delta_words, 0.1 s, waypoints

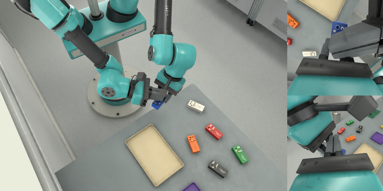R 30 713 421, 96 26 -11, -8 -12 -99, 1. L 41 758 446, -30 92 -26, -81 -9 58, 29. Camera 921, -4 86 51, 100 5 0

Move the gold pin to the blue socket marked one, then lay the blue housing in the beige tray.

R left 1 down 3 away 1 tipaway 0 close 1 L right 0 cw 1 close 28
